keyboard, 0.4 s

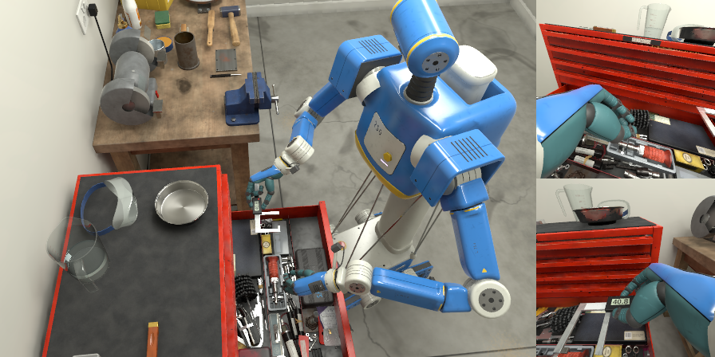R -37 1218 784, -15 71 -68, -98 0 21, 13, tips 15 27 124, 17 66 125, 6 45 63. L 64 1247 552, -45 67 59, 79 0 61, 7, tips 15 -36 124, 21 -57 126, 4 -58 126. Base. Camera 2140, 0 81 59, 100 0 0

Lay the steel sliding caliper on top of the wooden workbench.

R> a34 r34 w80 q4 x13
